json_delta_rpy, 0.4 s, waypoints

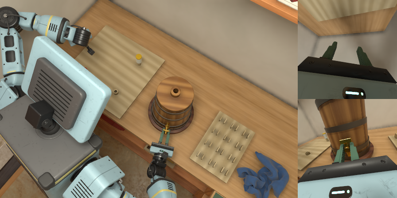R 420 -249 963, 85 52 1, 52 -85 0, 17. L 423 400 1105, 15 61 -78, -96 27 3, 62. Base. Camera 108 -437 2292, 26 26 -93, 71 -70 0

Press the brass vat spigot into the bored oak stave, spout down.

{"right": {"position": {"x": 8.3, "y": 5.3, "z": -0.2}, "rotation": {"roll": -0.5, "pitch": 0.7, "yaw": -0.3}, "grip": 0.00}, "left": {"position": {"x": -0.1, "y": 0.1, "z": 0.0}, "rotation": {"roll": -0.3, "pitch": 0.0, "yaw": -0.3}}, "base": {"forward": -0.2, "left": 0.2, "turn_left": 0.0}}
